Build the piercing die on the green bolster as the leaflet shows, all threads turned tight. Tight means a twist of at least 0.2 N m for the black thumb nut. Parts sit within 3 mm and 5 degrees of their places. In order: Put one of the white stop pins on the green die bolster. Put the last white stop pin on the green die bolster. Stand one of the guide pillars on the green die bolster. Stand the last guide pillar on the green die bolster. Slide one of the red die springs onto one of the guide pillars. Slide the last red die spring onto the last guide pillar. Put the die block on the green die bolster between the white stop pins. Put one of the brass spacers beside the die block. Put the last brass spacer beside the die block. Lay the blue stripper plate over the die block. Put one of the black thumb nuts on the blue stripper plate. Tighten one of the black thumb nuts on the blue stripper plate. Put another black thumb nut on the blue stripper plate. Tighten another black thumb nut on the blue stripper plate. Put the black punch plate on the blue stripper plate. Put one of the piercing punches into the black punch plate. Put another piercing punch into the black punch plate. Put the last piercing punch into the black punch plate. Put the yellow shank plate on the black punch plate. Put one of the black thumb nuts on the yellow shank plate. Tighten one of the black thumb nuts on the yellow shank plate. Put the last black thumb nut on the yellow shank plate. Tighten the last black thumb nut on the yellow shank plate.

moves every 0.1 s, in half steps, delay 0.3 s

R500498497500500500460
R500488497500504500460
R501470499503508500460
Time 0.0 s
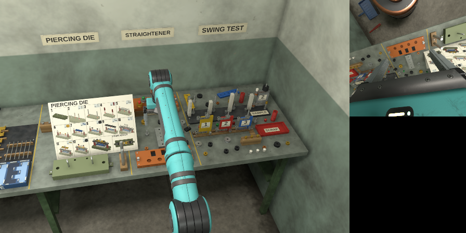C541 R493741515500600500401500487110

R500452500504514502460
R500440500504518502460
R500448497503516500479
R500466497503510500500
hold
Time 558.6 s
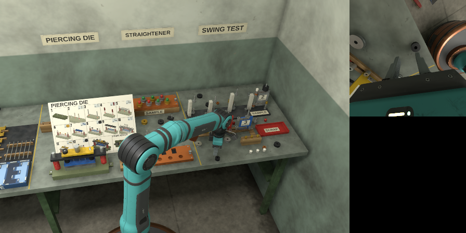C541 R566813540500600500489500401042

R509492475499468499500
hold
hold
hold
hold
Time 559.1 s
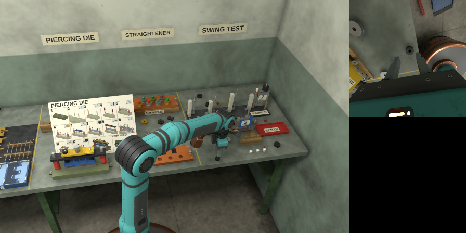C541 R568810535500600500518500402042

hold
R500518494
R503540492503500500500
R504556490
R502558493
R499544496500500500500
hold
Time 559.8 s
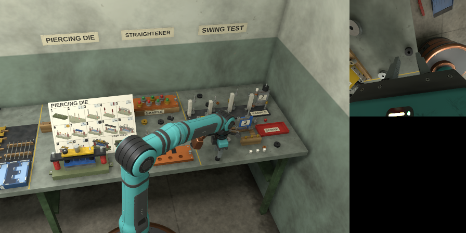C541 R568812534500600500519500402042

hold
hold
R500498497500500500460
R500498497500500500460
R499498499500500500466
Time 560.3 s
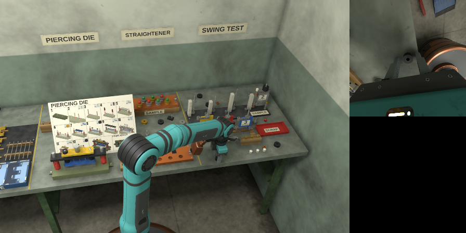C541 R568821534500600500519500402042

R499498499
hold
hold
R491474508500496500500
R481448518500492500500
R456422529501484499500
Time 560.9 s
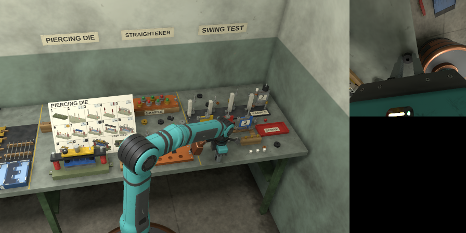C541 R568821534500600500519500402023

R430412531501476499500
R405410528500468500500
R389414520500464500500
R381422512500464500500
R375428503501464501500
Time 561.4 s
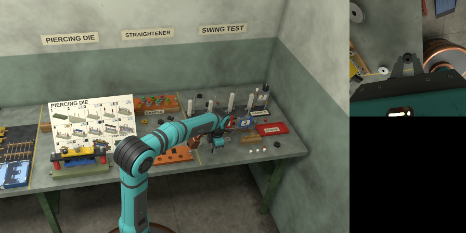C541 R561809538500600500529500404023

R371434496501464501500
R369440490501462501500
R366446485500462500500
R363452482499462501500
R362456477499462501500
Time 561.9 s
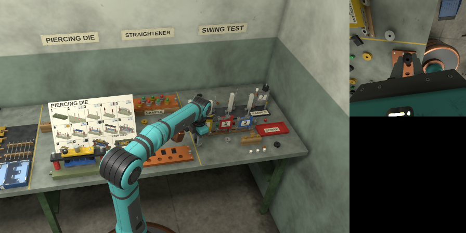C541 R537795540501600500552500414023

R363458476500462503500
R363462470500462503500
R363464468501462501500
R362468466501462501500
R362470466501462501500
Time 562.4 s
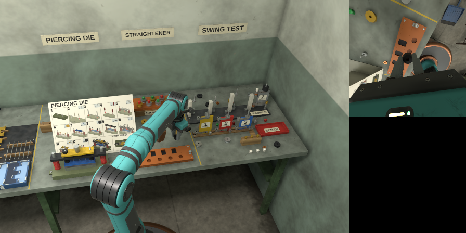C541 R510785537501600500573499431023

R362472466500462503500
R364474465500462503500
R362478463499462501500
R362482463499462501500
R362486463499462501500
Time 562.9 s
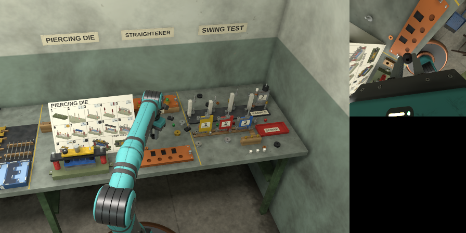C541 R482779531501600500588499453023

R361488462500462503500
R361490462500460503500
R361494462500462503500
R359498466500462503500
R359504469500462503500
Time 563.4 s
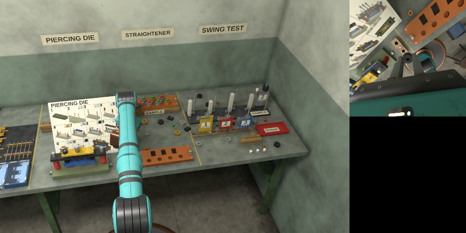C541 R454776524501600500597499477023

R359514474499462501500
R363522479499462501500
R380532485499466501500
R403536488500472503500
R438528490500482503500
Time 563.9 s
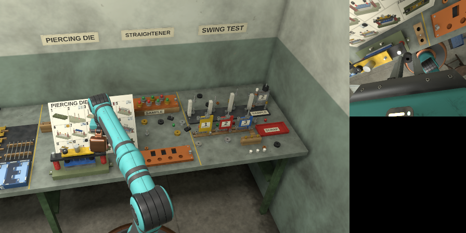C541 R426777518501600500600499504023

hold
hold
hold
hold
hold
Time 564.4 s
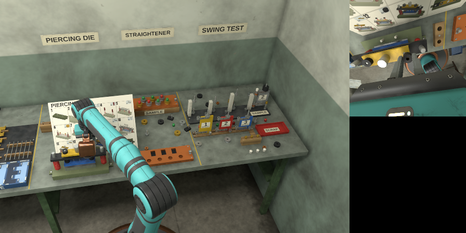C541 R411782516500600500598500519023

hold
hold
R503498500
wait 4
R497498497503500500500
R494498497510498502500
R490498496517498503500
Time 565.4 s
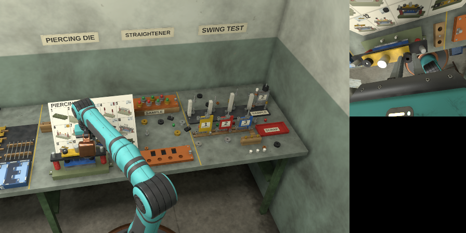C541 R411782516500600500598500519023

R489498497520500506500
R489500497518500505500
R493500498
R499502499
R500506497
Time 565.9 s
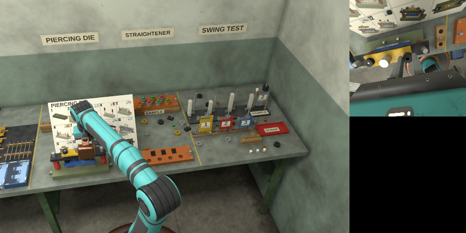C541 R409783516498600508598500519023

R500510497
R500514497
R500514497
R500514497
R500510497
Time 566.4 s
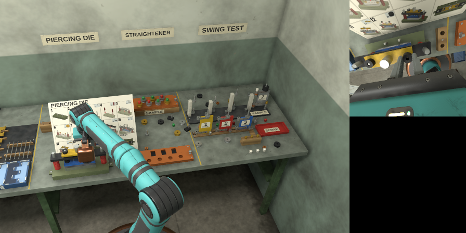C541 R409784516497599512598500520023

R500498497
hold
hold
hold
hold
hold
R500498497500500500513
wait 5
R500500500496500498500
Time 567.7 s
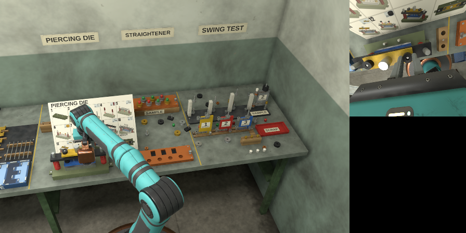C541 R409785516498599512598500520023

R500504503486500497500
R500506503476500495500
R500506503477500497500
R500502500486500497497
hold
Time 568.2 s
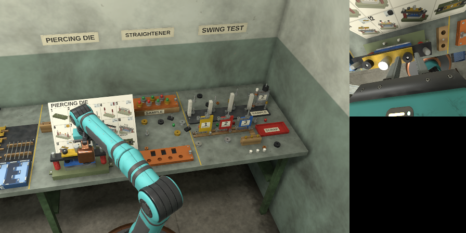C541 R408786516498600510598500520036

hold
hold
hold
hold
R501500499500544500478
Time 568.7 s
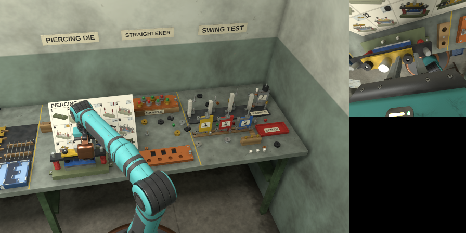C541 R408786517500600500598500520033

R501500499500588500500
R501500499500624500500
R500500497500636500500
R500500497500640500500
R500500497500640500500
R500500497500642500500
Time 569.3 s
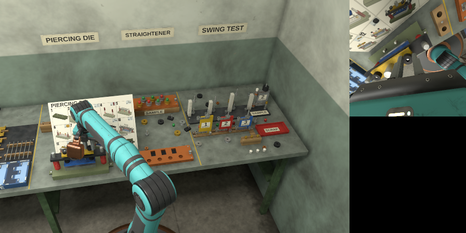C541 R409787517500600500596500473023

R500500497500642500500
R500500497500642500500
R500500497500640500500
R499500499500640500500
R500500500500642500500
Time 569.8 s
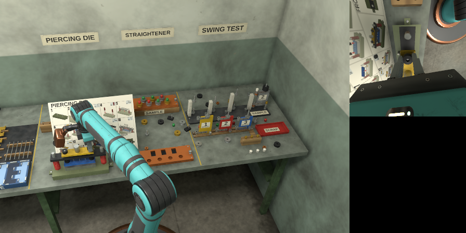C541 R409787517500600500530500404023

R500500500501642499500
R500500497501642499500
R500500497501640499500
R501500499501640499500
R500500500501642499500
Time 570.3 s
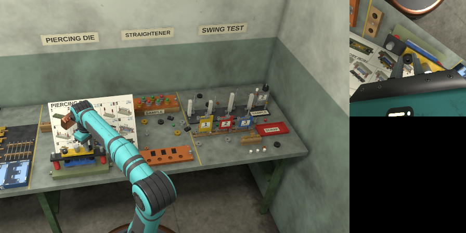C541 R409787517500600499436499423023

R500500500500642500500
R501500499500642500500
R501500499501640499500
R501500499501640499500
R501500499500642500500
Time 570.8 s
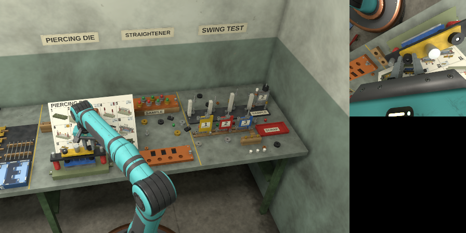C541 R408787517500600500401500512023

R501500499500642500500
R501500499500642500500
R501500499499640499500
R501500499499640499500
R501500499500640500500
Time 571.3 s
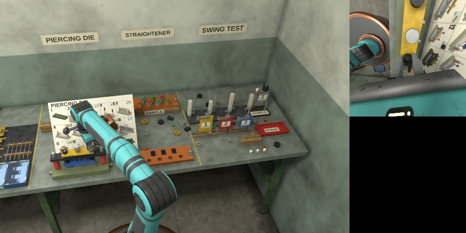C541 R408787516500600500456500590023

R501500499500634500500
R501500499500598500500
hold
hold
hold
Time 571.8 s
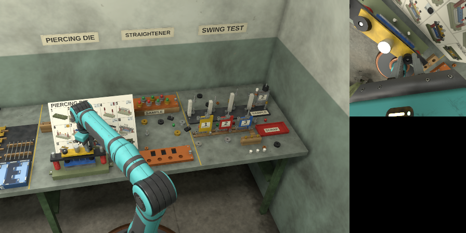C541 R408787517500600500549500587023

R501500499500502500500
hold
hold
hold
R501500499500452500511
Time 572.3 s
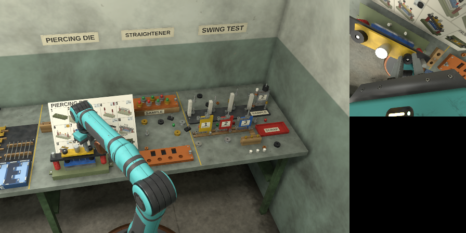C541 R408787517500600500563500578023

R501500499500406500500
R503500497500370500500
R502498496500358500500
R500498497500354500500
R500498497500352500500
R501498499500352500500
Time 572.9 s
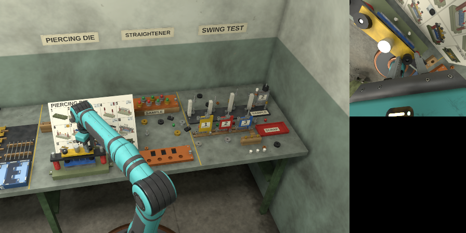C541 R409787517500600500528500596034

R501498499500352500500
R501498499501352501500
R500498497501352501500
R500498497501352501500
R501498499500352500500
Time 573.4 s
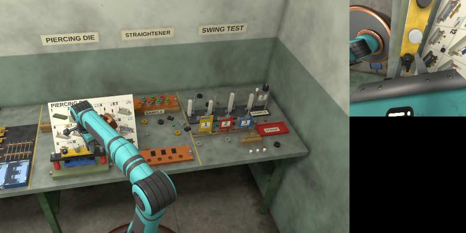C541 R409787517500600499432501573034

R501498499500352500500
R501498499500352500500
R500498497500352503500
R500498497500352503500
R501498499499352501500
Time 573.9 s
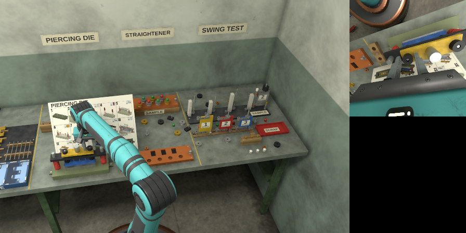C541 R409787517501600500403500477034

R501498499500352500500
R500498500500352500500
R501498499500352500500
R501498499500352500500
R501498499500352500500
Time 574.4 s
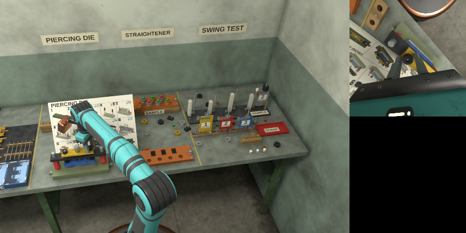C541 R409787517500600500471500404034

R500498497500352500500
R500498497500352500500
R500498497500352500500
R501498499499368499500
R500498500499444499500
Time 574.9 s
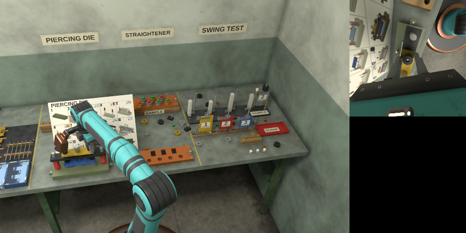C541 R409787517500600500568500427034

R500498500499534499477
R499498499500602500500
R500498497500634500500
R500498497500646500500
R500498497500648500500
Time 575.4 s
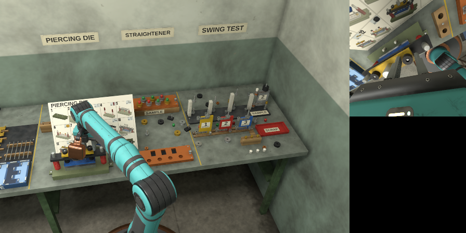C541 R409787517500600500598500482034

R500498497500648500500
R500498497500648500500
R500498497500648500500
R499498499500648500500
R500498500501648499500
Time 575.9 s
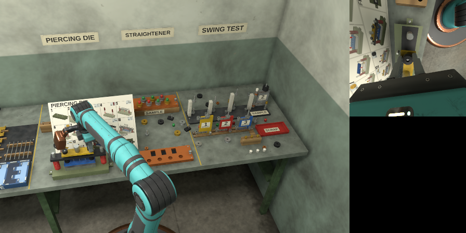C541 R409787517500600500539500408025

R500498500501648499500
R501498499501648499500
R501498499501648499500
R501498499501648499500
R501498499501648499500
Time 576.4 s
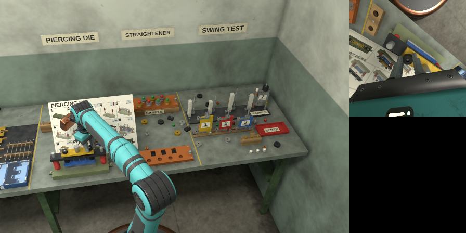C541 R409787517500600499440499420025

R501498499501648499500
R501498499501648499500
R501498499501648499500
R501498499500648500500
R501498499500648500500
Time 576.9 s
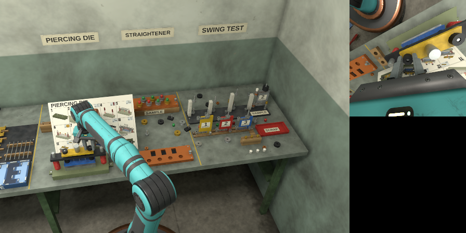C541 R408787517500600500401500512025

R501498499500648500500
R501498499499648499500
R501498499499648499500
R501498499499648499500
R501498499500642500500
